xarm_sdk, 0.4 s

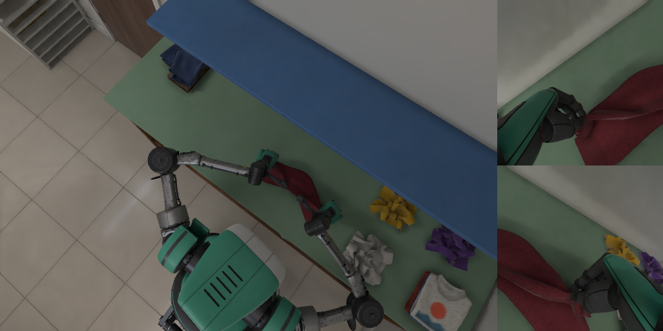R 555 -131 55, 0 0 -100, 96 -29 0, 0, tips 16 40 124, 22 51 126, 3 48 126, -13 47 122, -28 49 110. L 572 152 55, 0 0 -100, -98 -18 0, 0, tips 16 -58 120, 22 -70 125, 4 -67 124, -13 -65 122, -28 -68 109. Base. Camera 264 18 1219, 21 17 -96, 62 -78 0
right.set_servo_cartesian([554.9, -130.9, 55.3, -179.9, -0.2, 73.0])
right.set_gripper_position(0)
right.move_thumb(15.8, 40.4, 124.5)
right.move_index(22.1, 51.4, 126.0)
right.move_middle(3.0, 47.7, 125.6)
right.move_ring(-12.9, 46.9, 121.5)
right.move_little(-27.9, 49.2, 109.6)
left.set_servo_cartesian([572.2, 152.2, 55.4, 179.9, -0.2, -79.7])
left.set_gripper_position(0)
left.move_thumb(15.7, -57.8, 120.2)
left.move_index(22.3, -69.6, 125.3)
left.move_middle(4.3, -67.2, 124.1)
left.move_ring(-12.6, -65.1, 121.9)
left.move_little(-27.7, -67.6, 108.8)
base.move(0.0, 0.0, 0.0)

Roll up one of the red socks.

right.set_servo_cartesian([525.1, -131.0, 35.2, -178.4, 0.1, 72.9])
right.move_thumb(20.8, 81.7, 100.3)
right.move_index(17.7, 25.5, 113.0)
right.move_middle(5.6, 35.1, 118.2)
right.move_ring(-13.0, 46.9, 121.5)
right.move_little(-27.9, 49.1, 109.6)
left.set_servo_cartesian([540.8, 151.2, 34.6, 178.4, -0.2, -79.7])
left.set_gripper_position(2)
left.move_thumb(20.2, -84.3, 102.4)
left.move_index(20.6, -48.3, 118.8)
left.move_middle(4.3, -60.0, 121.6)
left.move_ring(-12.5, -65.8, 121.9)
left.move_little(-27.4, -68.1, 109.1)
base.move(0.0, -0.1, 0.0)
